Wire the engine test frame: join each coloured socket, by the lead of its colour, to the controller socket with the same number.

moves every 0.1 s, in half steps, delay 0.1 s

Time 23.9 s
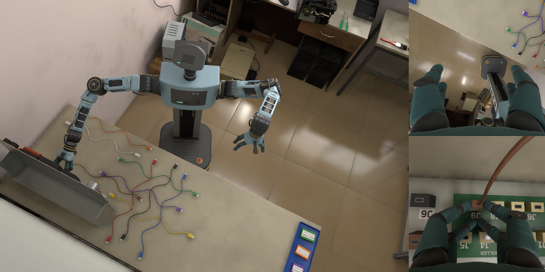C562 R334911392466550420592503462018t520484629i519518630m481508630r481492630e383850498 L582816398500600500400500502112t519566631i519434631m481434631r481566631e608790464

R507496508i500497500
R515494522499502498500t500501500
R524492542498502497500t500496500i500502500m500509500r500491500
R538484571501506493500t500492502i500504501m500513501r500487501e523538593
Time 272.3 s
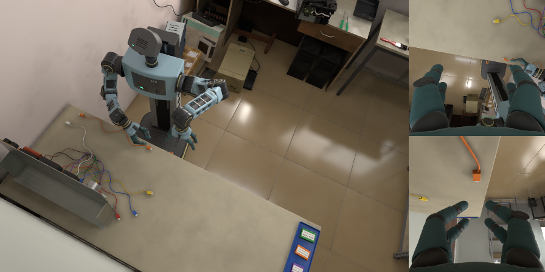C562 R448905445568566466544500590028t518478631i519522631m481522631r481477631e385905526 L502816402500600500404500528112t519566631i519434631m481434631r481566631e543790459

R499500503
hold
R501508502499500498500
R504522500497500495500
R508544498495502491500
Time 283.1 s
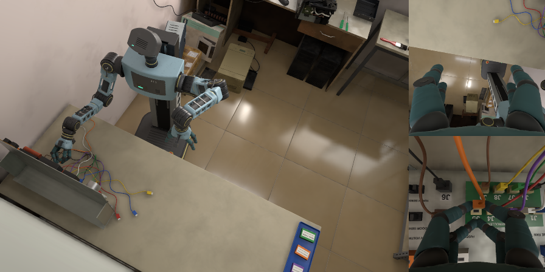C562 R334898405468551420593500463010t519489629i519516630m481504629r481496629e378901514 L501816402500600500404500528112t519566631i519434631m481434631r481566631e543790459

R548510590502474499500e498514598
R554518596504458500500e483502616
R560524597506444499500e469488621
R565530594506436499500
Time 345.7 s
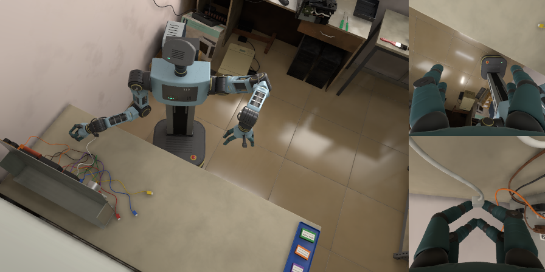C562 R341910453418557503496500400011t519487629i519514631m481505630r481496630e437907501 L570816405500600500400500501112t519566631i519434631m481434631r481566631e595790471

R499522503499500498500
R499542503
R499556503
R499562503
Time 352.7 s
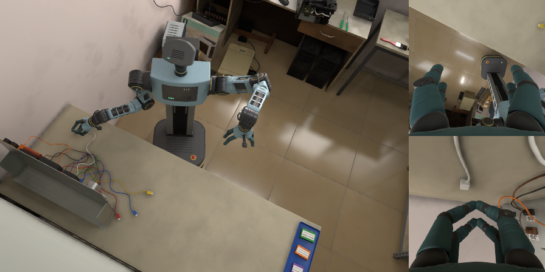C562 R343913460420558488515500401000t519494630i519503630m481505631r481495631e442906514 L570816405500600500400500501112t519566631i519434631m481434631r481566631e595790471

R508456502503500485500t500483502i500521502m500519501r500481501
R505470502i500516502
Rt500496500m500507500
Ri500502500m500502500r500498500
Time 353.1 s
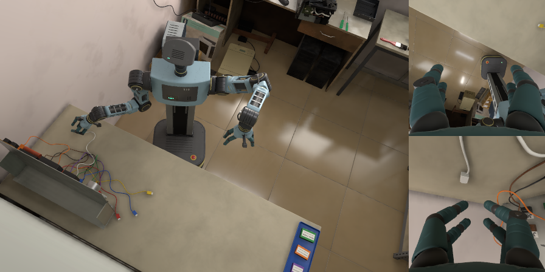C562 R344906460425565488515500401029t519477631i519522631m481522631r481478631e437906511 L570816405500600500400500501112t519566631i519434631m481434631r481566631e595790471

hold
Rt500501500
hold
Rm500499500r500501500
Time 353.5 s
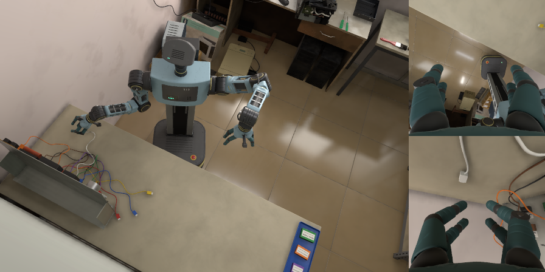C562 R344906460425565489515500401031t519476631i519524631m481524631r481476631e436906510 L570816405500600500400500501112t519566631i519434631m481434631r481566631e595790471

Ri500499500
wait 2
R499502507501508502500
R500506512500518504500
R499514519500532509500
R498524524500544512500
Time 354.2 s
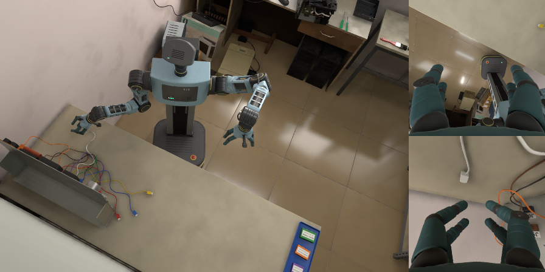C562 R344906461424565492511500401030t519477631i519523631m481523631r481477631e437906510 L570816405500600500400500501112t519566631i519434631m481434631r481566631e595790471

R491540528501548513500
R482558529501544513500
R474568524500530509500
R470570517t500504500i500495500m500495500r500505500
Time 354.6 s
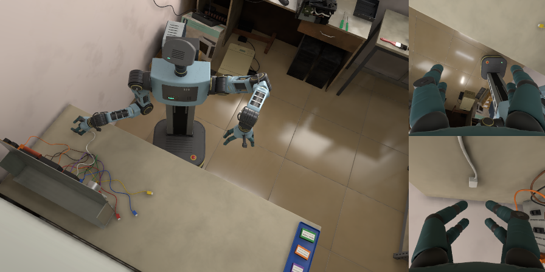C562 R343912466420559512486500401030t519477631i519523631m481523631r481477631e441907506 L570816405500600500400500501112t519566631i519434631m481434631r481566631e595790471

R475562512
R482548508t500504500i500495500m500495500r500505500
R489528504500500500500t500504500i500495500m500495500r500505500
R497512502t500504500i500495500m500495500r500505500
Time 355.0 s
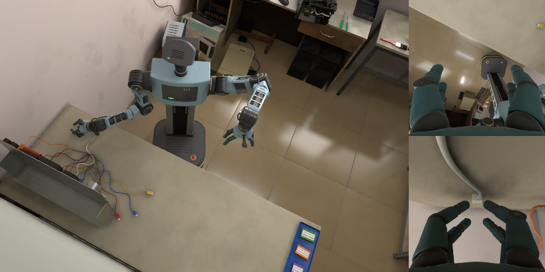C562 R338923468420558517479500402021t519481631i519518631m481518631r481481631e440907506 L570816405500600500400500501112t519566631i519434631m481434631r481566631e595790471

Rt500504500i500495500m500495500r500505500
Rt500499500i500499500m500495500r500505500
Rm500495500r500505500
Rm500495500r500505500
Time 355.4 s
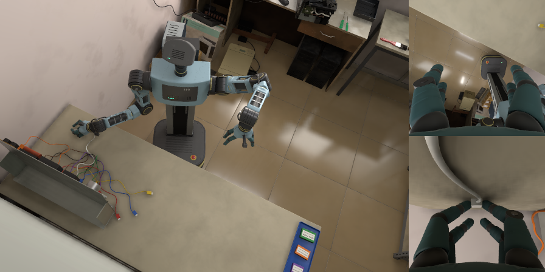C562 R338924468420557517479500402016t519484631i519516632m481513631r481487631e440907506 L570816405500600500400500501112t519566631i519434631m481434631r481566631e595790471

R498500501m500495500r500505500
Rm500495500r500505500
Ri500497499m500499499r500501499
R501498502t500516494i500474488m500478487r500522487
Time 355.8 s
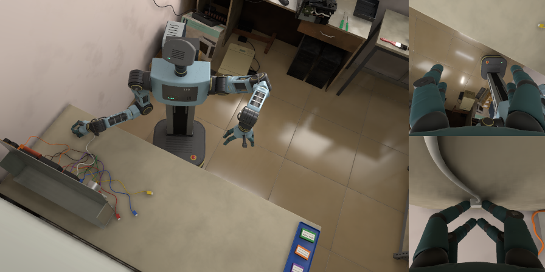C562 R338924468420558517479500402017t519482631i519516631m481507631r481493631e440907506 L570816405500600500400500501112t519566631i519434631m481434631r481566631e595790471

Rt500530483i500457468m500460466r500539466
R501496502t500532481i500457465m500459463r500540463
R503490501t500526486i500463473m500466472r500534472
R504480500t500519491i500469481m500472481r500528481
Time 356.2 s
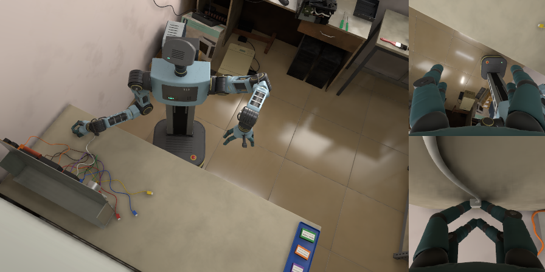C562 R338924468420558517479500402011t519485629i519512630m481504630r481495629e440907506 L570816405500600500400500501112t519566631i519434631m481434631r481566631e595790471

R509464500t500517493i500472484m500475484r500525484
R512452500
R512450500
R511458499
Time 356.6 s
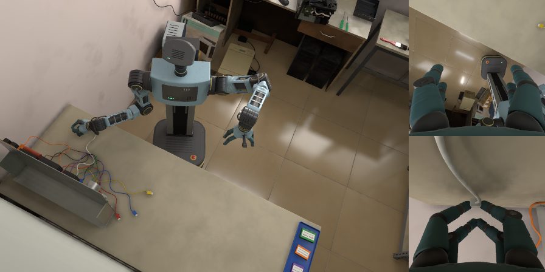C562 R339919468420558517479500402012t519484630i519512631m481505630r481495630e440907505 L570816405500600500400500501112t519566631i519434631m481434631r481566631e595790471

R506474499
R503486501
hold
hold
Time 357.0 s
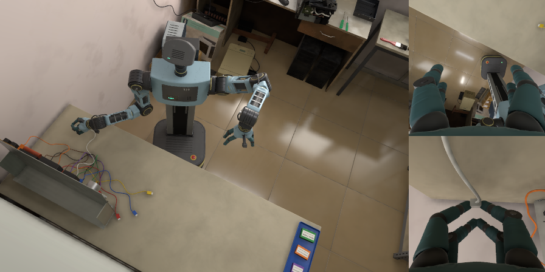C562 R340914467420558517479500402012t519484630i519512631m481505630r481495630e440907504 L570816405500600500400500501112t519566631i519434631m481434631r481566631e595790471

hold
R499486489499490503500
R497468474500478504500
R495442455497460506500
R495422438498446508500
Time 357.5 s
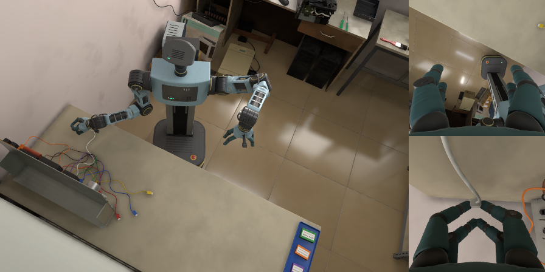C562 R340912466419557513484500401012t519484630i519512631m481505630r481495630e440907505 L570816405500600500400500501112t519566631i519434631m481434631r481566631e595790471

R493408426497436511500t500520491i500470482m500472481r500528481
R492400422497432511500t500524488i500465476m500468475r500532476
R493398419495428512500t500527485i500460470m500464469r500536470
R492396417495428512500t500530482i500457464m500460463r500540464
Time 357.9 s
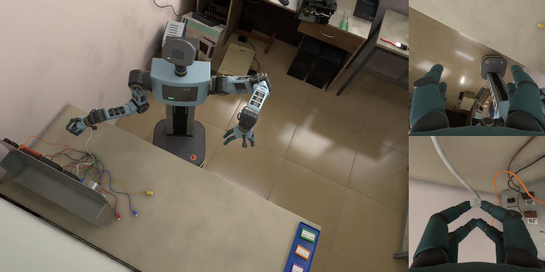C562 R339898453416553485517499401011t519485630i519512631m481505630r481495630e433906508 L570816405500600500400500501112t519566631i519434631m481434631r481566631e595790471

R490398418495428512500t500533478i500454458m500458457r500542457
R487404416497428511500t500536475i500452451m500456450r500544450
R478416409499426507500t500535476r500544451
R467430401502426503500m500456451
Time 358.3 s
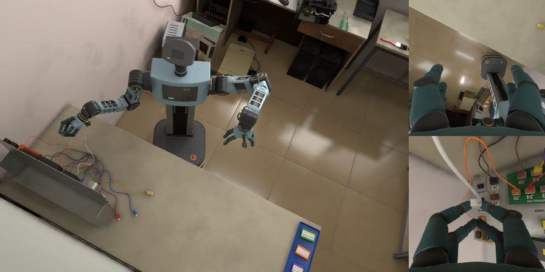C562 R338881438427547451555499416010t519485629i519512631m481504630r481496629e417903510 L570816405500600500400500501112t519566631i519434631m481434631r481566631e595790471

R454448395505428497500
R445464391508434493500e385424450
R445478398506450494500
R451488409504468495500
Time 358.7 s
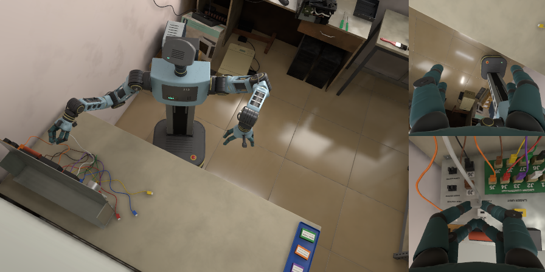C562 R332872420452549427584501446010t519485629i519512630m481504630r481496629e396893505 L570816405500600500400500501112t519566631i519434631m481434631r481566631e595790471

R460496426502484499500
R468500444
R481500467
R491500484
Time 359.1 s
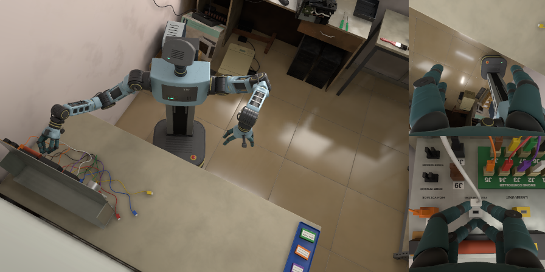C562 R325871405464552422591500459010t519485629i519512630m481504630r481496629e387883497 L570816405500600500400500501112t519566631i519434631m481434631r481566631e595790471

hold
Rt500531481i500455459m500459459r500541460
Rt500526486i500459468m500463468r500537469
Rt500521490i500465476m500469476r500531477
Rt500516494i500472483m500475484r500525484
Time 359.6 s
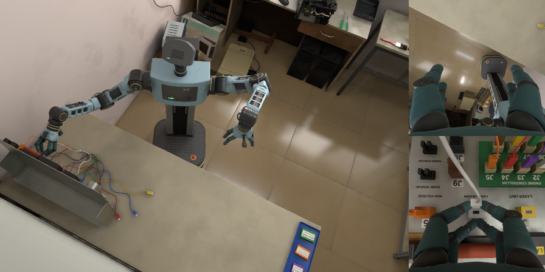C562 R324871403464552422591501458011t519485629i519512631m481504630r481495629e386882496 L570816405500600500400500501112t519566631i519434631m481434631r481566631e595790471

hold
R504498502
hold
hold
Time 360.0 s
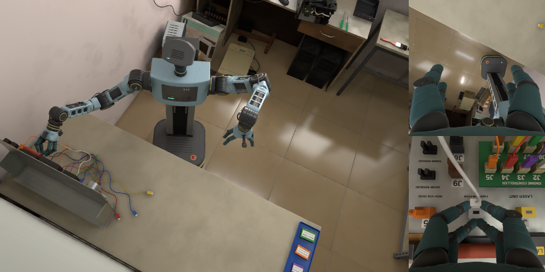C562 R324871403464551422591500458012t519484630i519512630m481505630r481495630e386882496 L570816405500600500400500501112t519566631i519434631m481434631r481566631e595790471

hold
R500486496
R497478490499500498500
R494474485
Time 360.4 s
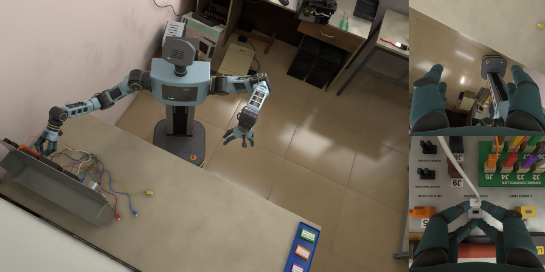C562 R324870403464552422591500458012t519484630i519512630m481505630r481495630e386882496 L570816405500600500400500501112t519566631i519434631m481434631r481566631e595790471

R493478483
R493488483
R495492487
R497498490
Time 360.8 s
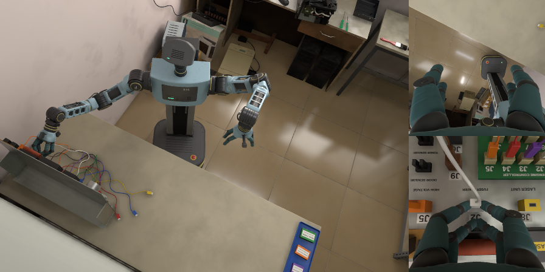C562 R323867399465552422591500458012t519484630i519512630m481505630r481495630e384879493 L570816405500600500400500501112t519566631i519434631m481434631r481566631e595790471

Rt500522490i500467479m500470478r500530479
R498500492t500526486i500463473m500465472r500534472
Rt500529483i500459467m500462466r500538466
Rt500532480i500456461m500459460r500541460
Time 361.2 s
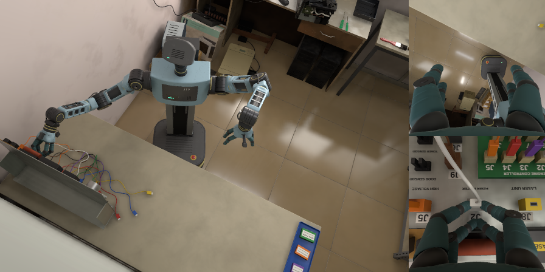C562 R322867399464552422591500458011t519485630i519512630m481505630r481495630e383878492 L570816405500600500400500502112t519566631i519434631m481434631r481566631e595790471

R497502495t499534477i500453454m500457453r500543454
Rt499535476i500452451m500456450r500544451
hold
hold
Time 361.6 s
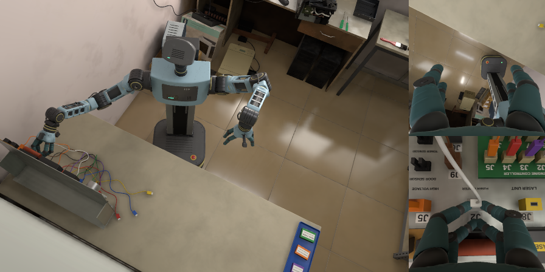C562 R322867399465552422591500458010t518485629i519512630m481504630r481496629e383878492 L570816405500600500400500502112t519566631i519434631m481434631r481566631e595790471

R501500502
R504500507
R503498505
R503494501
R501494497
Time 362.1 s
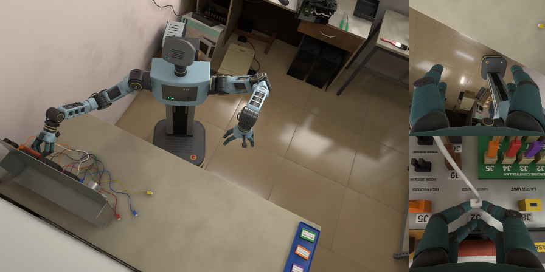C562 R322867399465552422591500458010t518485629i519512630m481504630r481496629e383878493 L570816404500600500400500501112t519566631i519434631m481434631r481566631e595790471

R500496496
R499496494
R499498494
hold
